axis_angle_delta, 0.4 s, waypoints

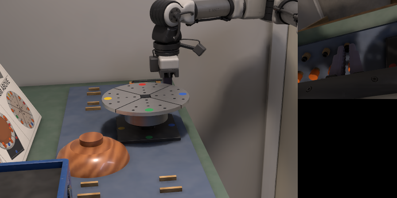R 613 -159 34, 0 0 -100, -13 99 0, 9. Camera 589 959 446, 6 -94 -35, -100 -6 -3

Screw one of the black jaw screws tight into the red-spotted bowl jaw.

position: 0.0 0.1 2.6; gripper: 0.0
